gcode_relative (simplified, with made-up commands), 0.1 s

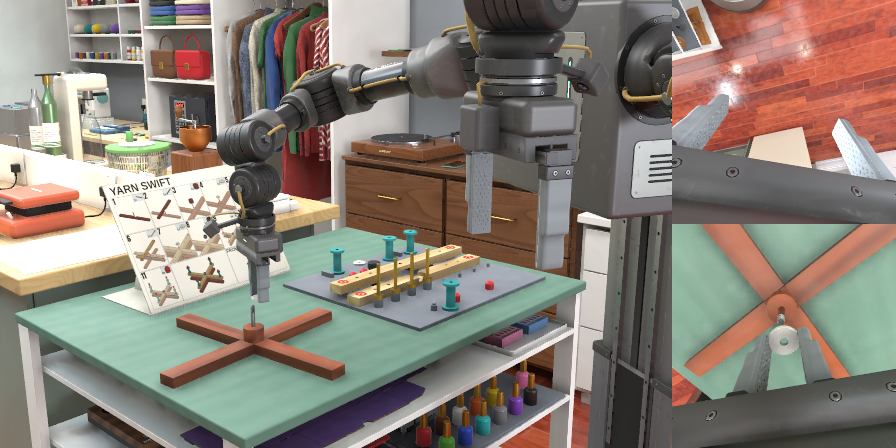R 457 -418 110, 0 0 -100, 15 -99 0, 29. L 401 409 421, 0 0 -100, 0 100 0, 110. Base. Camera 744 1009 600, -29 -93 -24, -95 30 -1

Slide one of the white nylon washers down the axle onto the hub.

T1 G91 G1 X5.2 Y1.1 Z-1.7 A0.0 B0.0 C0.0 S0.1
